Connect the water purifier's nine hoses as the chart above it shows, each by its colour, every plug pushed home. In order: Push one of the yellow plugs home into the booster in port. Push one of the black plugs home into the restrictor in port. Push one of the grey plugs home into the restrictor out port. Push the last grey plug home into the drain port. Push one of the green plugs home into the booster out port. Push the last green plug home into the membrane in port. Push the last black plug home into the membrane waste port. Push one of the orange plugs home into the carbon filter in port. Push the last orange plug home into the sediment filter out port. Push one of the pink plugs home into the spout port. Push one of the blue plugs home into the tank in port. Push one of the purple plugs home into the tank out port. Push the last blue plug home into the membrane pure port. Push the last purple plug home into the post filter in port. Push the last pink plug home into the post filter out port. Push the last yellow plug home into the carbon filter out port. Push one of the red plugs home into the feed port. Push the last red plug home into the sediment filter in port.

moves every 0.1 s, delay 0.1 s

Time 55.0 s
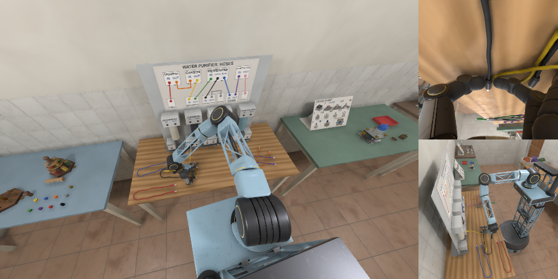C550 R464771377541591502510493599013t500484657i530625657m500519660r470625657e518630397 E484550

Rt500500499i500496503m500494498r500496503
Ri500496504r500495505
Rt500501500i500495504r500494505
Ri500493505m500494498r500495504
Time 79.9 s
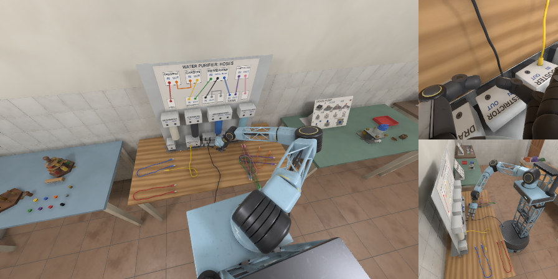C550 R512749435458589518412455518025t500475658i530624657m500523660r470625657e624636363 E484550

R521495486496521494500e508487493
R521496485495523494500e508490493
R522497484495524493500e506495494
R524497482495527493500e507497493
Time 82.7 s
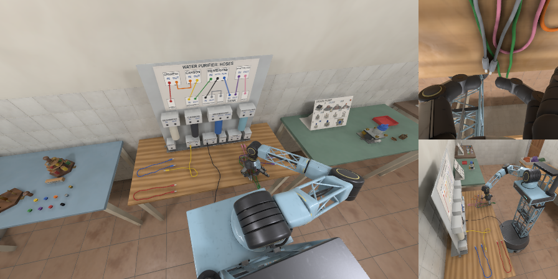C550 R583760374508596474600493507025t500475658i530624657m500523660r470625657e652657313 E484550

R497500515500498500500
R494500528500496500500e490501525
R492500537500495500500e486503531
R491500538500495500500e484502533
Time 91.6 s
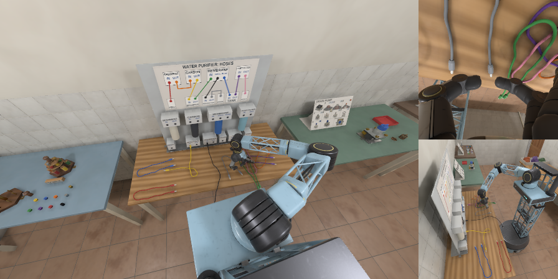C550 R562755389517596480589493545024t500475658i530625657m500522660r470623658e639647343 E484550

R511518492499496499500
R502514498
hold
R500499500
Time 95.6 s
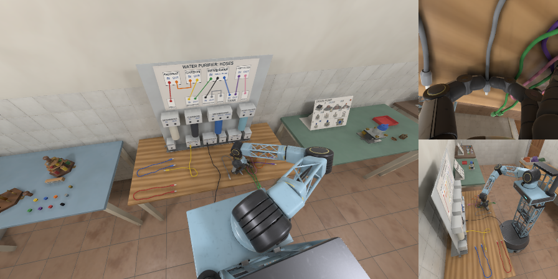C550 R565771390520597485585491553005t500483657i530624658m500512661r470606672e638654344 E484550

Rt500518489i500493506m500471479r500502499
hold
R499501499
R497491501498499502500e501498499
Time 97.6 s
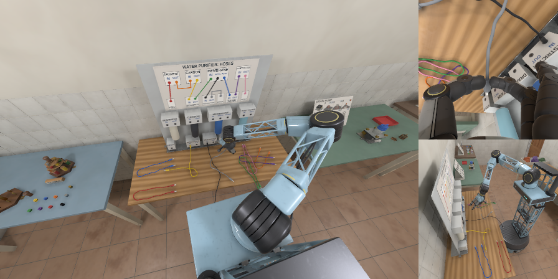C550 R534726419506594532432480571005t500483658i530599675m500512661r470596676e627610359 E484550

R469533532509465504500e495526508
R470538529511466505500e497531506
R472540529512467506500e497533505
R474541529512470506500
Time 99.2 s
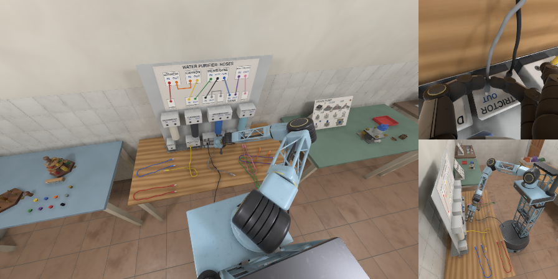C550 R511755449461582543408463488005t500483658i530609669m500512661r470606671e616630371 E484550

Ri500514488r500515488
Rr500513490
Rr500507495
Rr500504497
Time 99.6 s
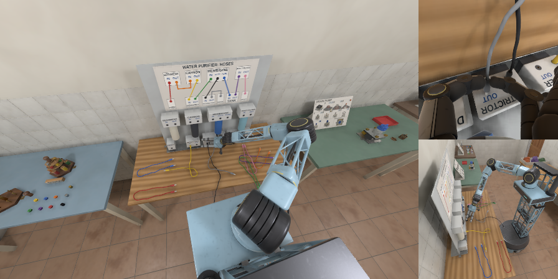C550 R511755449462582543408463489005t500483658i530624657m500512661r470624657e616630371 E484550

hold
hold
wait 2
R499501500
hold
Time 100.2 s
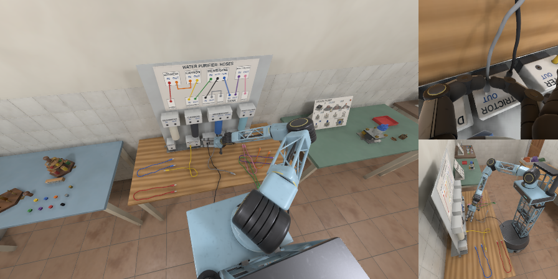C550 R511755449462582543408463489005t500483658i530626655m500512661r470626656e616630371 E484550

hold
hold
hold
R500500499
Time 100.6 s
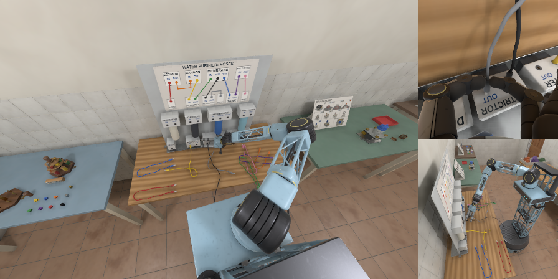C550 R511756449462582543408463489005t500483658i530626655m500512661r470626656e615630371 E484550

R501501497497499501500
R503501496494497503500
R503501496493497503500
R503500496494497503500
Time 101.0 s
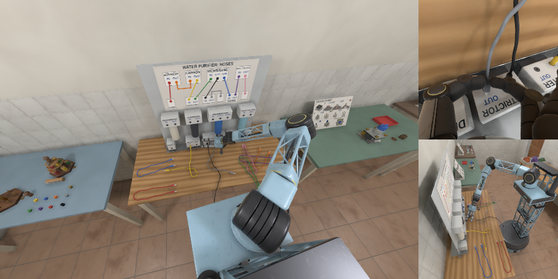C550 R511756448459583538409460489005t500483658i530626655m500512661r470626656e613625373 E484550

R502502494493497502500
R503501495494498502500
R501502497495498502500e439454523
R503505495496498501500e427458524
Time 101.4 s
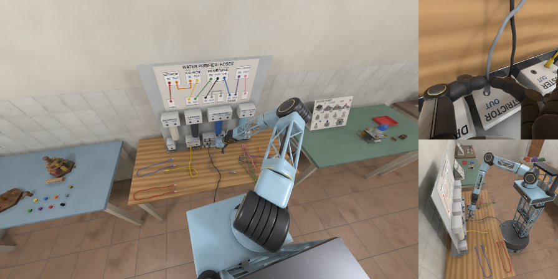C550 R512757446454584530411455490005t500483658i530626655m500512661r470626656e600608380 E484550

R502500498496498500500e426463520
R503494502497499500500e434470514
R503494502497499501500e452481508
R502499500497498501500e470493505
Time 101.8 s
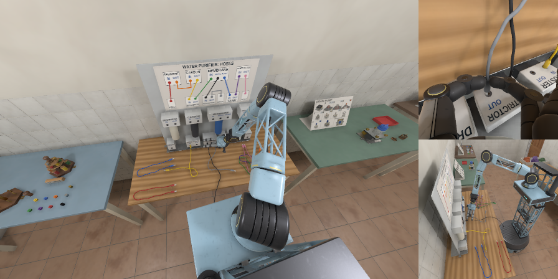C550 R513756446451584525413452490005t500483658i530626655m500512661r470626656e572593389 E484550

R502501497497498501500
R503500497495498502500
R503500495492496503500
R503501495491495504500
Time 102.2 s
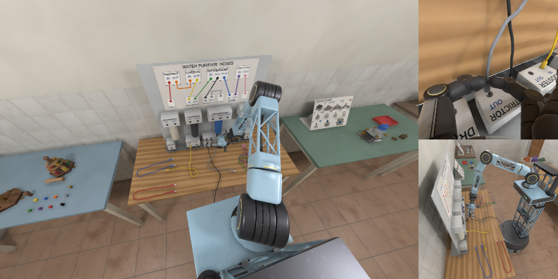C550 R513755445448583518415449490005t500483658i530626655m500512661r470626656e561591391 E484550

R503501495492495503500
R504500496494496502500
hold
hold
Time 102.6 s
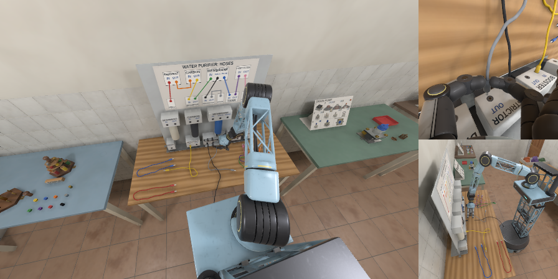C550 R514755442443582506418444490005t500483658i530626655m500512661r470626656e553593392 E484550

hold
R500500500
R498500502501501500500
R495500506503501501500
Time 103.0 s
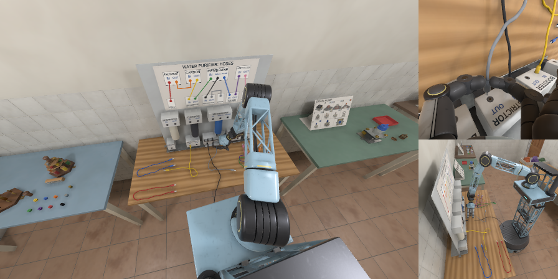C550 R514756442444582506418444490005t500483658i530626655m500512661r470626656e553593393 E484550

R494500508504500501500
R494500509504500501500
R494500507
R497500503501501500500
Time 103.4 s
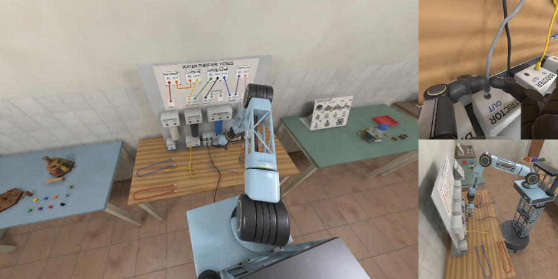C550 R512756446443581510418444488005t500483658i530626655m500512661r470626656e555594393 E484550

hold
hold
R500500502499499500500
R500500504498497500500
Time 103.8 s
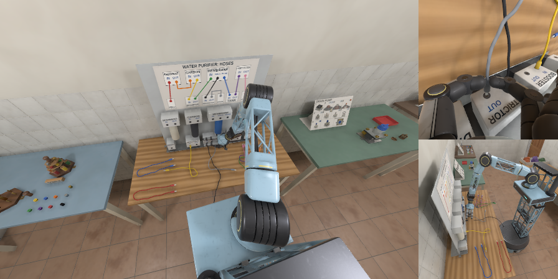C550 R511756446443581511418444488005t500483658i530626655m500512661r470626656e555594393 E484550

R499500504498497499500
R499500504498498499500
R499501504
R497503504
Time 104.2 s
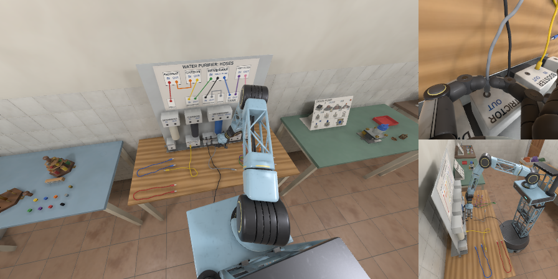C550 R511756448443582506418444487005t500483658i530626655m500512661r470626656e550595394 E484550

R497504505
R497503505
R499501505
R500499506
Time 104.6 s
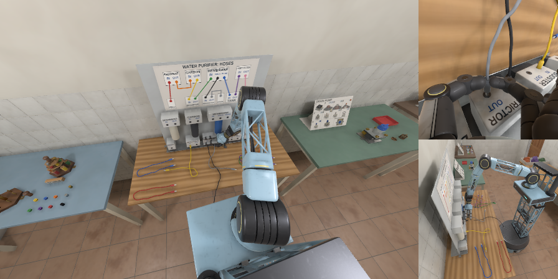C550 R510757450443582506418444487005t500484658i530626655m500512661r470626656e548597394 E484550

R499499507
R499499508
R499500505
hold
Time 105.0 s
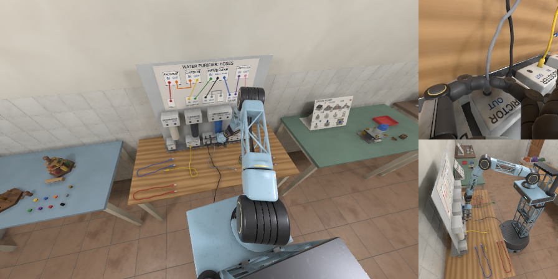C550 R510757452443582506418444487005t500484658i530626655m500512661r470626656e548598395 E484550

hold
hold
hold
R499499508
R499499511
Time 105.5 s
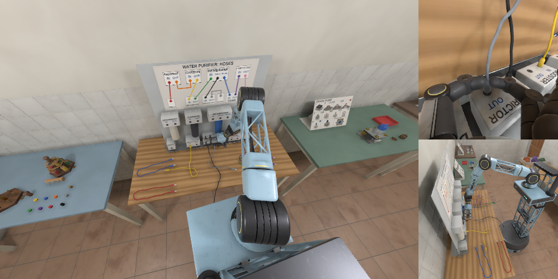C550 R510757452443582506418444487005t500484658i530626655m500512661r470626656e547598395 E484550

R498499513
R497499515
R498500512
hold
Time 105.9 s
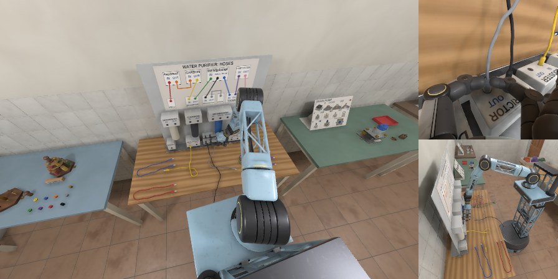C550 R509757454443582506418444487005t500484658i530626655m500512661r470626656e546599396 E484550

hold
R498500510t500517490i500500501m500472480
R499499506500500500500t500508496m500485492
R499499500t500499500i500499500m500499500
R499500495500497500500m500501500e504500500
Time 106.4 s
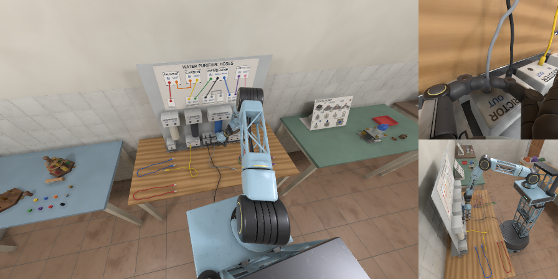C550 R509757454443582506418444487005t500483658i530627655m500512661r470626656e546599395 E484550

R500502491500495500500e503501500
R501503488499495500500t500499500i500498501m500501500
R500502489499495500500t500498500i500498501m500502500
R500501493500497500500t500495500i500500499m500506500r500499500
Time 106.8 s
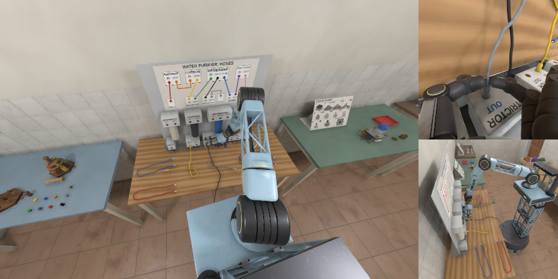C550 R510757449443582502419444482007t500482658i530619662m500513661r470626656e547598395 E484550

Rt500494500i500504497m500507499r500499501
Rt500496500i500506495
Rt500499500
Ri500505496
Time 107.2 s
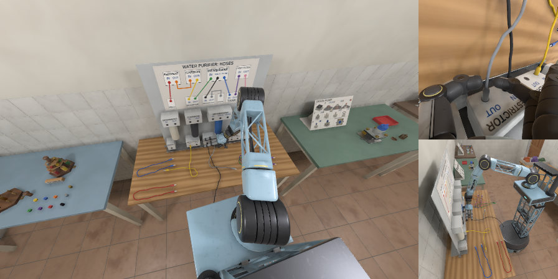C550 R510758448443582502419444480019t500477658i530619662m500519660r470625656e547598394 E484550

Rt500505500i500506494m500497500
Rt500506500m500495500
Rm500495500
Rt500504500m500495500
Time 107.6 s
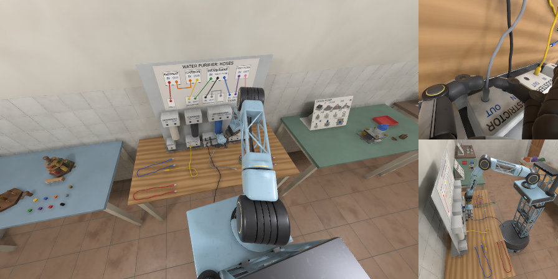C550 R510758448443582502419444480012t500481658i530623658m500517660r470625657e547598394 E484550

Rt500503500m500495500
Rt500503500m500495500
Rt500504500m500495500
Rt500504500m500495500
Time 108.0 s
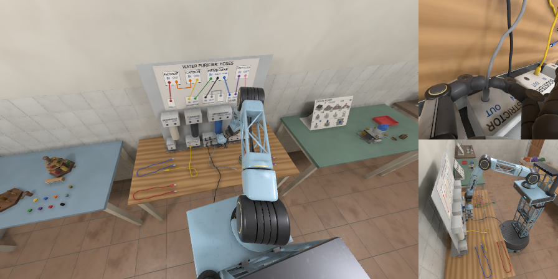C550 R510758448443582502419444480003t500484658i530625656m500511660r470625657e547598394 E484550

Rt500505499m500494499
Rt500500499m500494499
Rt500505497i500499502m500491495r500499501
Rt500512492i500497503m500481487r500496504
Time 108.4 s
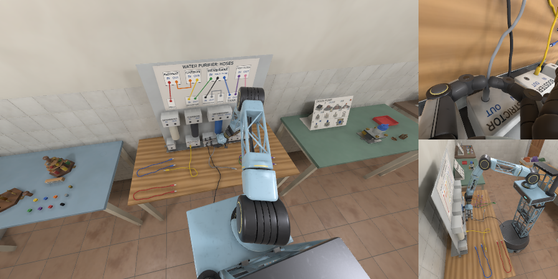C550 R510758448443582502419444480001t500485659i530625656m500509662r470625657e547598394 E484550

R500501501t500519488i500493506m500473479r500492507
R499501505t500519488i500493506m500473479r500491507
R498500508i500492506r500492507
R498499510i500492506r500492506
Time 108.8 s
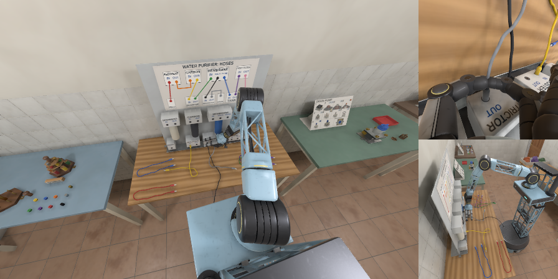C550 R509758449443582501419444480000t500489657i530619662m500506659r470616664e547599395 E484550

R498499512i500492506m500474481r500492505
R498499514i500492505r500492505
R498499515i500492505r500493504
Ri500492505r500493504
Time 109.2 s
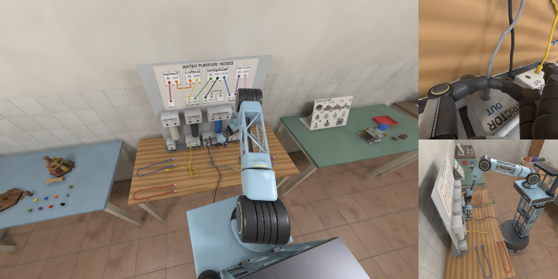C550 R509758451443582501419444481000t500489657i530609669m500506659r470607670e545600396 E484550

Ri500492505r500493504
Ri500492504r500494503
Rr500496502
R500496512t500516489i500498501m500475482
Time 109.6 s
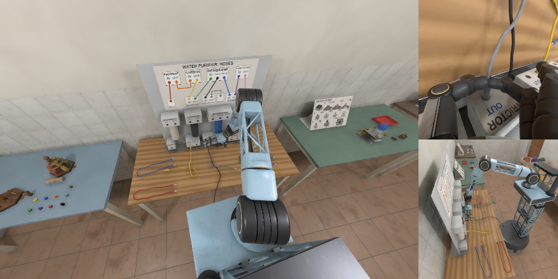C550 R509758451443582502419444481000t500489657i530599674m500506659r470600674e546600396 E484550

R506490506500501501500t500507494i500509495m500486490r500508496
R513484498502504502500t500495499i500519488m500505498r500516490
R519484488504509505500t500487501i500520488m500515500r500516490e530479492
R523487479506514507500t500488500i500518487m500516500r500515489e537480490
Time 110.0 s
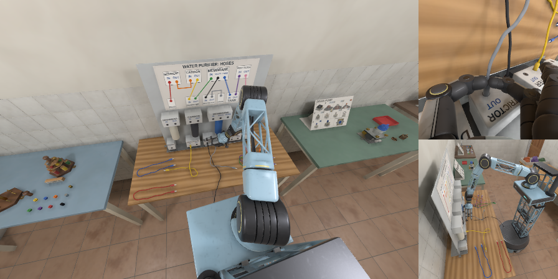C550 R513754449441581507420443483000t500486657i530610668m500508658r470609669e550596394 E484550

R521493472506516508500t500490501i500511491m500513502r500513489e542486489
R519495473506517508500m500505501e551493487
R517496475506517508500t500499500r500506495
R517497475507517508500
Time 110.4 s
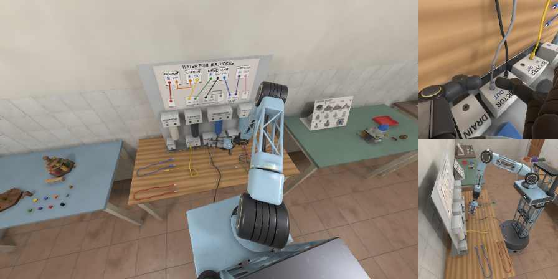C550 R520751439437573526423436495024t500476658i530623658m500523660r470622659e568590389 E484550

R516498474507517507500
R516498474508518507500i500501500
R517498474508520507500
R520499471509522507500
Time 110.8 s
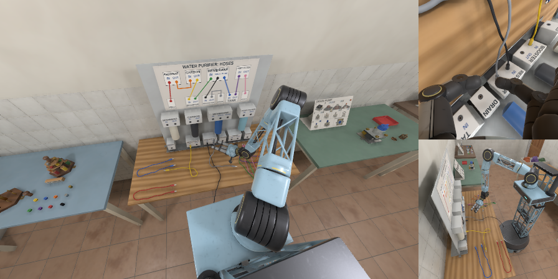C550 R529750427441561553432427509024t500475658i530625656m500523660r470625656e586593383 E484550

R523499467510526507500
R526499462511531506500
R528499460511533505500
R530499460508532503500
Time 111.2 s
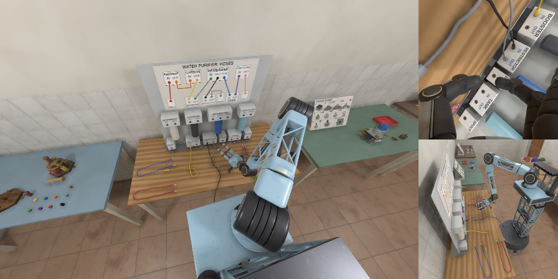C550 R538749415460550577444420522024t500475658i530625657m500523660r470625657e600606380 E484550

R532499463500529499500e527538485
R528499471492524496500e521510487
R516500489484512496500e517479485
R506501504479501497500e515454483
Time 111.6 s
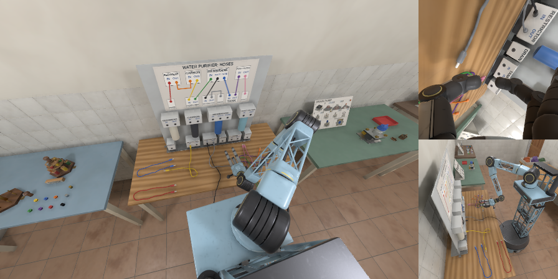C550 R553749398497553585457423547024t500475658i530625657m500523660r470625657e612620374 E484550

R502500511477498498500e505444487
R500500511475500500500e483440498
R498500513474503501500e463436508
R498499512477508500500e451444515
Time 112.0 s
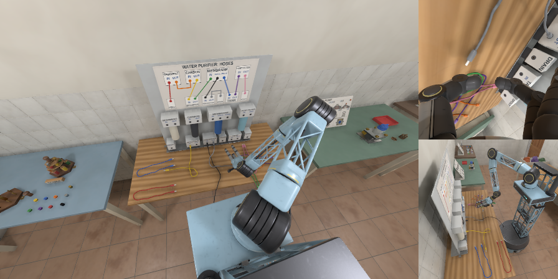C550 R554750402499579562456444570024t500476658i530625657m500522660r470625657e613599369 E484550

R499499507481513498500e444459519
R500500503485517496500e443470520
R501501502487519495500
R501501501489519494500
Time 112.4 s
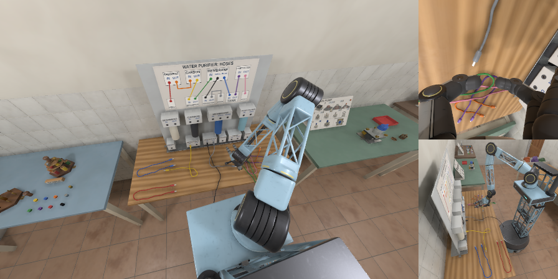C550 R555751403511591539472465590024t500476658i530625657m500522660r470625657e593582376 E484550

R502501500490520494500e445486515
R502501499491519494500
R501503499491518496500
R500505500491517498500e458496509
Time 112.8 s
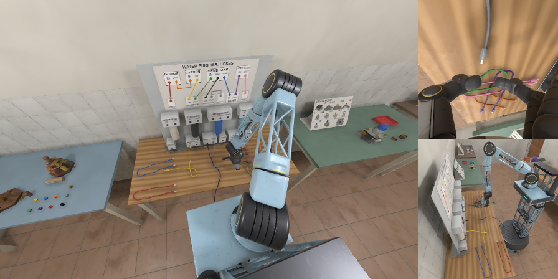C550 R556752401526594520497480598024t500476658i530625657m500522660r470625657e572576382 E484550

R500506502491516500500e474501506
R499512502493513500500e491511507
R500520501495508500500e500521509
R500518501498504500500
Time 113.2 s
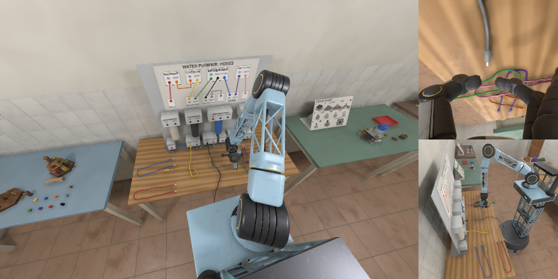C550 R556756401528596503518492598024t500476658i530625657m500522660r470625657e562577386 E484550

R500509501
R500501500
R500499500500500500500
hold
